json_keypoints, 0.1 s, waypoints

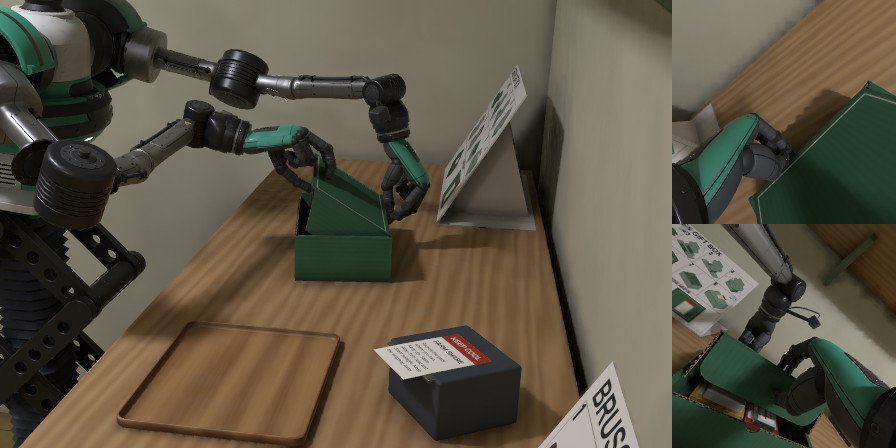R 522 -25 141, 61 4 -79, 79 8 61, 28, tips 15 26 124, 23 69 125, 6 69 125, -10 43 57, -21 42 52. L 645 38 63, -38 -6 -92, -93 6 37, 0, tips 14 -49 120, 22 -49 125, 4 -47 124, -10 -43 56, -22 -42 51. Base. Camera 770 -1414 533, -14 94 -32, 99 16 2
{"right": {"points": [448.7, -30.1, 235.6, 503.3, -27.5, 126.1, 541.1, -23.4, 155.6], "thumb": [15.0, 26.0, 123.6], "index": [23.2, 68.9, 124.9], "middle": [6.1, 69.4, 124.8], "ring": [-9.9, 42.8, 57.0], "little": [-21.4, 41.6, 51.6]}, "left": {"points": [690.2, 45.0, 174.3, 635.7, 38.8, 67.1, 654.2, 37.6, 59.6], "thumb": [14.3, -49.1, 119.7], "index": [22.4, -49.2, 125.0], "middle": [4.2, -47.0, 123.7], "ring": [-9.8, -43.4, 55.6], "little": [-21.7, -42.4, 50.8]}, "base": [0.0, 0.0, 0.000]}

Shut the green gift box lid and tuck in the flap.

{"right": {"points": [465.0, -38.0, 225.7, 506.5, -33.6, 110.7, 547.4, -27.1, 135.9], "thumb": [15.0, 26.6, 123.6], "index": [23.3, 69.8, 125.8], "middle": [6.1, 70.0, 125.0], "ring": [-9.9, 42.2, 56.5], "little": [-21.1, 40.5, 51.6]}, "left": {"points": [690.3, 44.8, 173.6, 635.9, 38.6, 66.4, 654.4, 37.4, 58.9], "thumb": [18.5, -69.2, 108.3], "index": [19.5, -35.5, 117.7], "middle": [4.4, -36.1, 116.6], "ring": [-9.9, -43.5, 55.3], "little": [-21.8, -42.3, 50.9]}, "base": [-0.1, -0.1, 0.000]}
